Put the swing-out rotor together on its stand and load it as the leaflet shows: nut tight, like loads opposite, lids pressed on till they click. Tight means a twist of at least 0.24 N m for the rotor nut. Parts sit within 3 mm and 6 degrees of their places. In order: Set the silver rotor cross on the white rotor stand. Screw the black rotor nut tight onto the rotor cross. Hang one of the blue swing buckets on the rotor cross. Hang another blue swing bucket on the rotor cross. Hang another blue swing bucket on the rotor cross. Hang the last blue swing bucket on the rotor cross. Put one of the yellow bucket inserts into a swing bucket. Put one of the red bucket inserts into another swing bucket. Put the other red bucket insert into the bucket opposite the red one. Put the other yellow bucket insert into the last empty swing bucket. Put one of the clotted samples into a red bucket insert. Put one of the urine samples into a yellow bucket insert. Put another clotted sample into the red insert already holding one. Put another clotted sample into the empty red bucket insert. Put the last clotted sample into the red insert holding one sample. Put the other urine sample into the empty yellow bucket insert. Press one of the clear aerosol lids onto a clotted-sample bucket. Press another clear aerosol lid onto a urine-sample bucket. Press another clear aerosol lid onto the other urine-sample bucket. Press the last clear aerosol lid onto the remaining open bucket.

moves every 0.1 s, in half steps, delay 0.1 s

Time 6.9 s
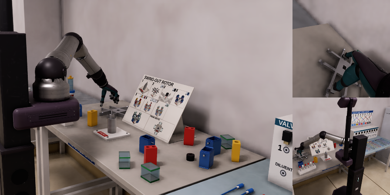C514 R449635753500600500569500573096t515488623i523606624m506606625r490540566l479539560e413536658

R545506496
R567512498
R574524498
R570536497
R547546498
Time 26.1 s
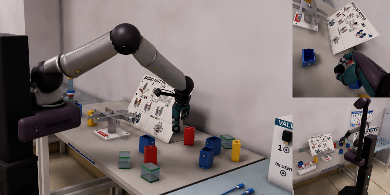C514 R535619599501600500501500600026t516528623i523569625m506569624r490541557l478541551e484521519

R384478592501448502500r499501499
R384478592500448500500r499501499
R384478592500448500500
R384480592500450500500
R384480592500450500500
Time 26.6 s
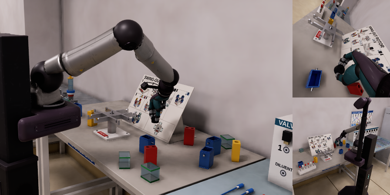C514 R513615617500600500466500594026t516528623i524569625m506569624r489543556l478542551e485519526

R384480592500450500500
R385478590501448502500
R384478592501448502500
R385480590501448502500
R384480592500448500500
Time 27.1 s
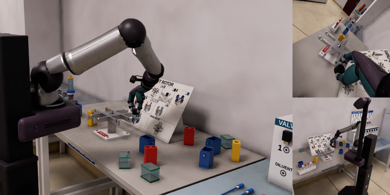C514 R491611635500600500436500577026t516528623i524569625m506569624r489543556l478542551e488518540

R385480590500448500500
R387482589500450500500
R393488584500454500500
R411502568501462502500e502528590
R433518550500470500500e505534570
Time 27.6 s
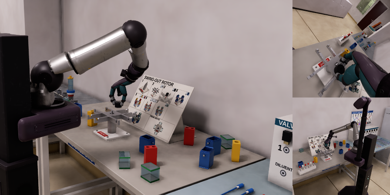C514 R469608653500600500414500551026t516528623i524569625m506569624r489543556l478542551e489519560

R458524531t502524492i499489498m499488496e506532546
R477524516500490500500t502522493i499490498e505524529
R491516505m500489496e503514513
hold
hold
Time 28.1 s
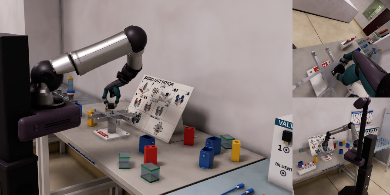C514 R462612658500600500409500541026t516528623i524569625m506569625r489543556l478542551e490524570

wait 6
R500500497
hold
hold
R502500496
R503504495
R504508492
R504514492498500501500
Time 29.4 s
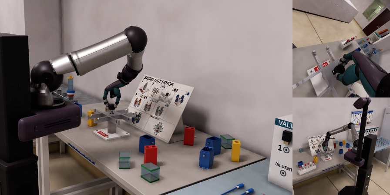C514 R462613658500600500409500541026t516528624i524569625m506569625r489543556l478542551e490525570

R502518493
R500520497
R499518498
R499514498500502500500
R500508497500512500500
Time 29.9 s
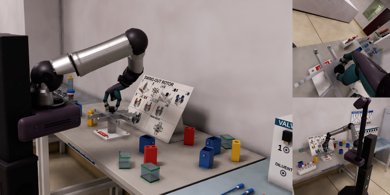C514 R463616657499600499409499541026t516528624i524569625m506569625r489543556l478542551e491527570

R500502497502526499500t503524492i498489497m499488496
R500502497502558499500t503527490i498487496m499486495
R498502497500590500500t504530488i498485496m499484494
R498502497500618500500t503532487i498484496
R495504497501634502500m500484494
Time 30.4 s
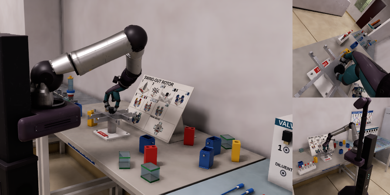C514 R463617657499600500422500562026t516528624i524569625m505569624r489543556l478542551e489522566

R495504497503638500500
R496504495503632500500
R498502497502610499500t503531488i499487496m500486495
R499500496502586499500t504529488i499489496m500487495
R502500496502554499500t504527490i499490497
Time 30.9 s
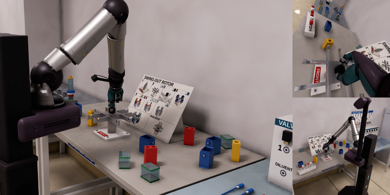C514 R462617657498600500497500600025t515528624i524567625m505568624r489543556l478542551e469497574

Rt504526490
Rt504527489
Rt504528489i498489497
hold
hold
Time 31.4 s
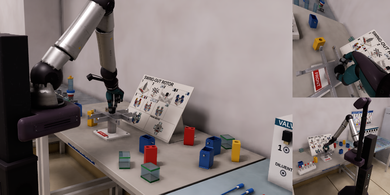C514 R462617657499600501520499598025t516528623i524568625m506569624r489543556l478542551e458492581

R493498488499500498500t501515496i499494499m500493498
R485494478498500497500t499500500i501500500m500499500
R478494466t500498500i500502500m500502500
R474496457t500495500i500502499m500502499
R484498451497500500500t500486501i499507500m500505499r500499502l500499501
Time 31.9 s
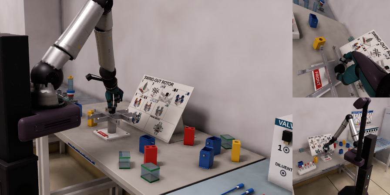C514 R461617656500600501520499598030t516529623i525573625m505575626r489543556l478542551e455490581

R502500448t499476501i499519499m501513498r500498506l501497503
R528502445498492501500t499468500i499531497m502522497r500499504l501498505
R551502445498486501500t499473499i498528495m502520497r500499503
R555500447498480501500t500483498i495517494m502514498r500499505
R540500448498478501500i495504497m501503500l500501503
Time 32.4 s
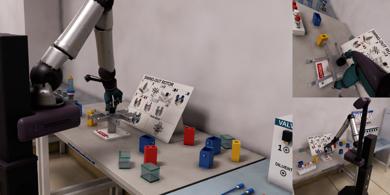C514 R463616647501600500517500599096t515494624i526612622m506608624r490541560l478539555e459490573

R510500451500476500500i497498501m500495502r500500504
R481500456500476500500i499496501m499493502l500500502
R456500471500474500500i500495502
R440500489500472500500i502493503m500497501l501500501
R435502508498470501500i506494503l501500501
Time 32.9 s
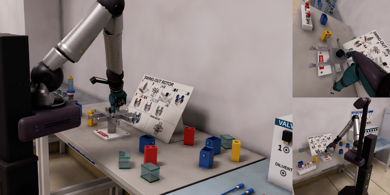C514 R467616639501600500503500600096t515488623i514613620m504608625r490540566l478540558e468493559

R440504527498468501500i510495503m503500500
R476502547498470501500i506497501l500499501
R508504555498472501500i504499501m503513498
R545504554498474501500i502502500m501517498
R570502544499476498500m499515498
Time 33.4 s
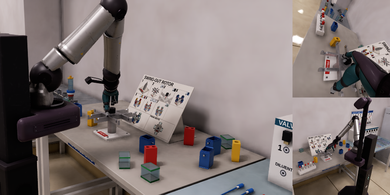C514 R458617643500600500484500599096t515487623i523603625m508598626r490540566l478539560e472497560

R584498523500476500500m498508499e556560468
R578498499500476500500m497501500e551558458
R567498478500478500500m498496501e542552447
R546500461500478500500i496492503m499494501
R513502449500476500500i498488505
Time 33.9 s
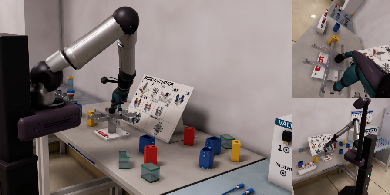C514 R471617648500600500467500595096t515487623i524614621m506612624r490540566l478539560e483508555

R482502448500474500500i501487505m500497500
R455502459500474500500i502490504
R441500477500472500500
R447500504499474498500i502503499
R453502524498472501500i502505498m503506499
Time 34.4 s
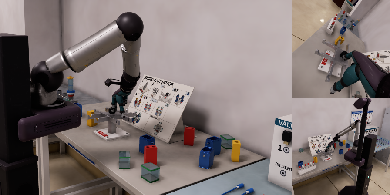C514 R470617640501600501454500589096t515487623i522600626m503601626r490540566l478539560e486512546

R476504547497472500500i502506498m503511499
R502504564497474500500m502516498
R535502570499476498500m499515498
R557500562500478500500i500504499m498510498
R568498541500476500500m497502500
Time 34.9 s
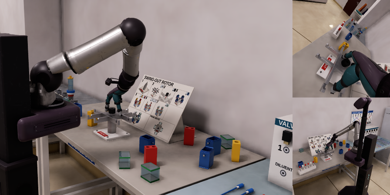C514 R466617647500600500438500578096t515487623i524602625m510611624r490540566l478539560e489518553

R572498520500478500500m497497501
R561498493500478500500i495494502m498494501
R544500468500478500500i496489504m499494501
R514502450499476498500i499487505
R487502441499474498500i501488505
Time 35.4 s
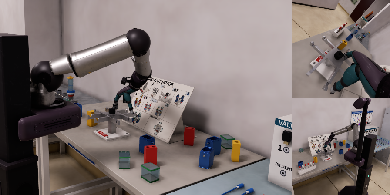C514 R478617652500600500426500568096t515487623i519613621m506608625r490540566l478539560e493527556

R462502449499472498500i504490504
R448500467500472500500i504498501
R448502495498472501500i504503499
R452502523498472501500i503505498m503509499
R468502553499472498500m502512498
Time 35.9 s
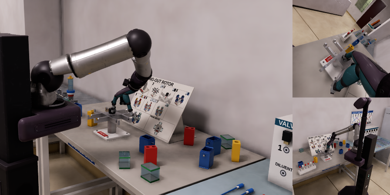C514 R474617643500600501416500555096t515487623i522601626m506597626r490540566l478539560e493527552

R487502571499476498500i500503499m499513498
R496500569499484498500m498510498
R498500555
Rm497499500
R494498512i500499501m498496501
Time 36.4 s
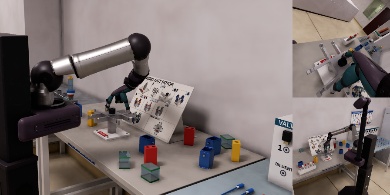C514 R471618654500600499409500542096t515487623i524607624m508612624r490540566l478539560e493531565

Rm499495501
Rm500496501
hold
hold
R501498492
R505498491503500500500
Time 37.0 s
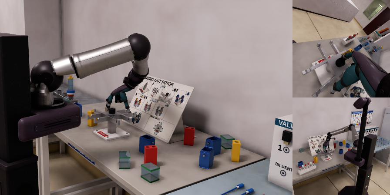C514 R470618656500600499409500541096t515487623i524605625m506607625r490540566l478539560e493531567

R521498504i500502499
R536498520
R550500522
R559500507i498498501
R549502474i499496502
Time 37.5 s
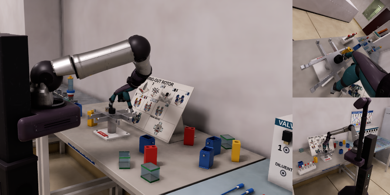C514 R475617658500600501409499541096t515487623i524610622m506607625r490540566l478539560e493533568

R532502447i500494502
R504502431e507490444
R476502425i506493503e504486441
R451502434i510494503
R435502460i509501500
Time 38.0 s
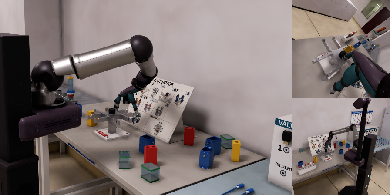C514 R480617649500600501410499544096t515487623i520601626m503602626r490540566l478539560e495532560

R426504484i503502499m505509499
R423506510i500504499m503516498
R427508555m501519498
R436506586m499506499
R454504577i499500500m499499500
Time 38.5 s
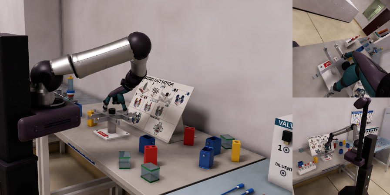C514 R466618650500600501409500542096t515487623i524606624m507610625r490540566l478539560e494530559

Rm499496501
R489500519
Rm500498500
hold
hold
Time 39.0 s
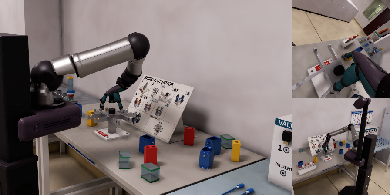C514 R462619658500600500409500542096t515487623i524606624m506606625r490540566l478539560e492531569

R499498498t500506501i500495501m500494500
R499498498500502500500t500512501i500488501m500488500
Rt500514501i500487500m500488500
R499498498500504500500t500511501i500489500m500488500
R499498498500504500500i500488500m500488500
R499498498500506500500i500487500m500488500
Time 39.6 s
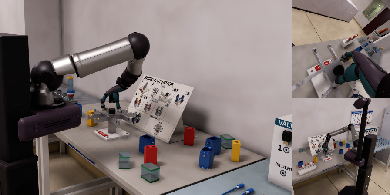C514 R462618658500600500409500542075t516501626i523591625m506592625r490540566l478539560e492531569

Rt500502498i500488500m500488500
R499500498500506500500t500508499i500488500m500488500
R500500497500506500500t500510500i500488500m500488500
R500498497500508500500t500511500i500488500m500488500
R500498497500514500500t500511500i500488500m500488500
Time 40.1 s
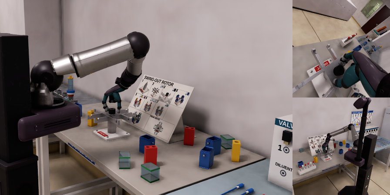C514 R462619658500600500411500546047t515511624i524571625m506573625r490540566l478539560e492530569

R499498498500522500500t500511500m500488500
R500500497500536500500t500511500i500501500m500501500
R502500496500548500500t500505500i500500499m500500499
R502500496502556499500t501513497i498489497m499491496r500500499l501500499
R499498498502560499500t503524492i497480494m499482493r500500497l501500497
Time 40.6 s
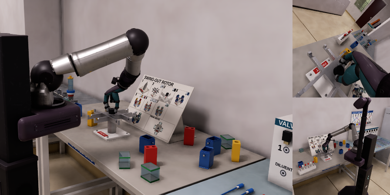C514 R462618658500600500420500560028t515523625i524566626m506566626r490540566l478539560e491526566

R499498498502562499500t504534487i496476491m499478490
R500498497501562502500t505535487i496479492m499481491r500500497l501500497
R502498496501562502500r500500497l501501497
R499498496500562500500
R499498496500562500500r500500497l500500498
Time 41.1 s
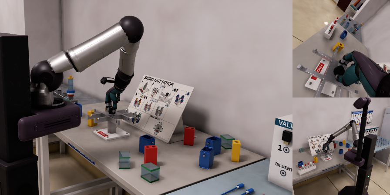C514 R462619658500600500451500587024t514523624i523563626m505563625r490540562l479539556e485514565

R499498496500562500500t505534487r500501497l500500498
R499498496500562500500
R499498496500562500500
R499498496500562500500i498478491r500501498l500501499
R498498494500564500500
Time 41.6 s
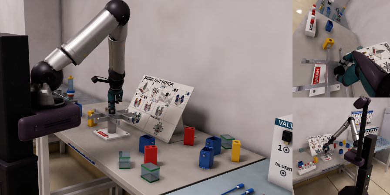C514 R462619658499600500491500600024t514523624i523563626m504563625r490541558l479540553e471499574

R496498495499564498500
R496498495499562498500i494480492m501481491r500501499l500501499
R496498495499558498500
R496498495500554500500
R496498495500538500500
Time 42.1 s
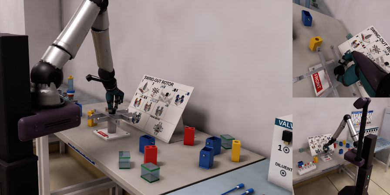C514 R462619658500600500533500594024t513524624i526562626m506564626r490542556l478541551e448490589

hold
Rt508533487r499501499
hold
R495498497
hold
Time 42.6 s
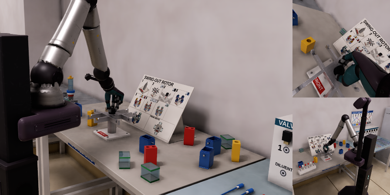C514 R463619658500600501548499588024t514524624i525562626m506564626r490543556l478542551e439488594

R495498497500502500500i495478491
R495498497498512501500
R495498497498526501500
R495498497498542501500
R493500495498552501500
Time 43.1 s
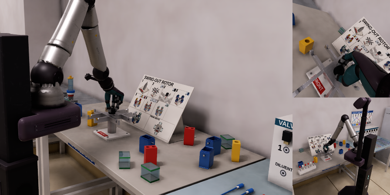C514 R463619658500600501553499585024t515524624i527562626m506564626r489543556l478542551e435488596

R493500495498556501500
R493500495498554501500
R493502495498552501500
R492502496500550500500t507533487i493477490
R492500499500548500500e270632557
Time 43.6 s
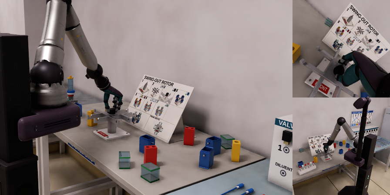C514 R463619658500600500580500560024t515524624i527562626m507564626r489543556l478542551e407493607

R492498499500550500500
R492498499500554500500
R492498499500560500500
R492498499500562500500
R492498499500564500500t505533488i498476491
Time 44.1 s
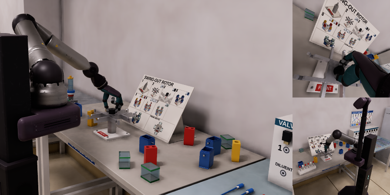C514 R463619658500600501596500529025t516524624i522564626m506564626r489543556l478542551e369520616

R493498498498564501500
R493498498498564501500
R493498495498560501500
R493498495498546501500t512533488m499478490
hold
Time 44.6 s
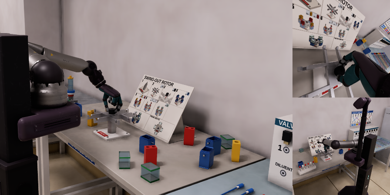C514 R463618658501600501599500488024t510525623i523563626m507565626r489543556l478542551e359542618

Rt515533488m497477489
R499498498500494500500
Rt516533487i497477490
hold
Rt515534487i496476490m503482491
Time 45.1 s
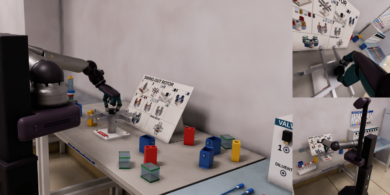C514 R463618658501600501598499480024t511524624i524563626m503562625r489543556l478542551e359545619

R498498504501500502500
Rt508520495i498486495m501491496
R496496508t499503499i504496499m497498499
Rt498499500i504501500m496501500
Rt499497500i502503500m498504500
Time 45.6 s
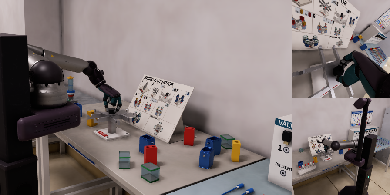C514 R463618657501600501598499481026t513522624i523564626m505561625r489543556l478542551e359544619

R497490502t501493499i501511499m499509499r500499502l500500501
R499482498t503483500i500521499m500519499r500499504l501498503
R499470496t503489500i499518499m503522499l501498505
R501462494t502495501i499509500m503513500r500499506l500499503
R500464497m503503500r500500504l500500502
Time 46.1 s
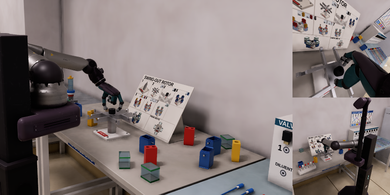C514 R463616658501600502598499481059t514508624i524583626m503582625r490542559l478540554e359543618

Ri500499500r500501503l500500502
R500488497r500500502
Rr500500502l501500502
hold
Rr500499501l501500502
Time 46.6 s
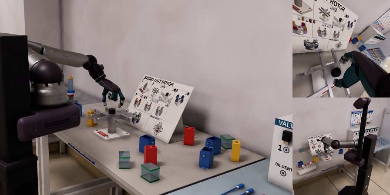C514 R463612658501600501598500481061t515509625i524584625m506585625r490541564l478540557e359540618

hold
Rr500499501
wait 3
R499512496498500501500
R499526496
R496538495
R496540495498500501500
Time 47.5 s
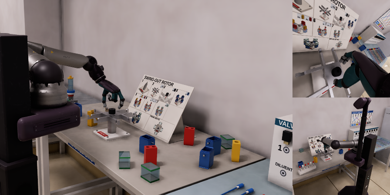C514 R463614658500600501598500481061t515509625i524584625m506585625r490540566l479540559e359541618

R496528495e498524504
Re496518501
hold
hold
R500500497
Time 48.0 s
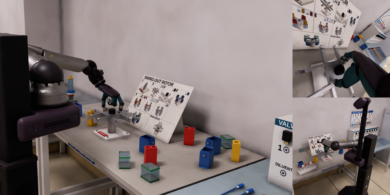C514 R462618658500600500598500481061t515509625i524584625m506585625r490540566l479540559e359544619

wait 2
R500498497500502500500t500511500i500488500m500488500
hold
R500498497500504500500t500511500i500488500m500488500
R500498497500504500500t500510500i500487500m500488500
R500498497500504500500t500510500i500487500m501488500
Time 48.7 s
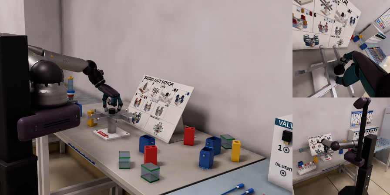C514 R462618658500600500598500480038t515519625i524572626m506573625r490540566l479540559e359545619

R500498497500504500500t500511500i500493500
R499500498500504500500t501506498i499494498m500497498
R497500500500504500500t502521493i498489496m499491495r500500498l500500498
R499500498500506500500t504533487i497482493m499484492r500500497
R499498498500508500500t504536485i496480492m499482492l501500497
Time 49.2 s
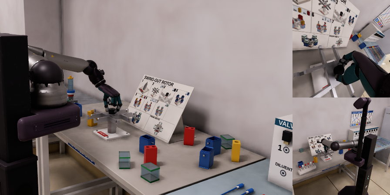C514 R462619658500600500597500477027t515525625i525566626m506567625r490540566l479540559e360546619

R499498498500514500500r500500497
R500498497500522500500t504534486r500500497l501501498
R500498497500536500500i497479493l500500498
R500498497500548500500r500500497l500500498
R499498496501556502500
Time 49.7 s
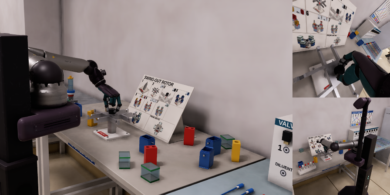C514 R462619658500600500594500466025t512527624i524566626m506567625r490540561l479540555e361548620

R499498496501560502500t509533486r500501497l500501498
R498498494500562500500
R498498494500562500500t514533487m499481492r500501498l500501498e541520526
R497498492500552500500
R497498492501540502500t517533486i496482493m499480491r500501499
